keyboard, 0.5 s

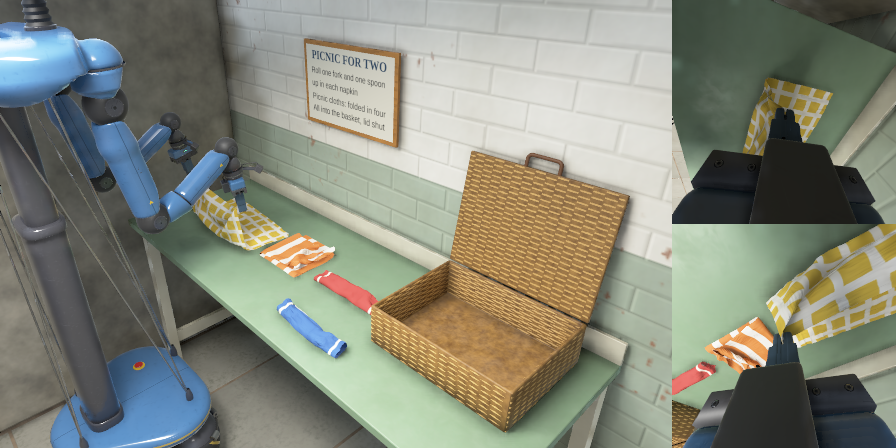R -348 786 1624, 10 99 9, -38 -5 92, 2. L -598 777 1924, 15 98 14, 68 -20 70, 2. Base. Camera 1772, -1 47 88, 100 3 0

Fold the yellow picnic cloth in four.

R> d45 f16 w33 k1 j1 L> d49 f15 w37 k1 q3 z2
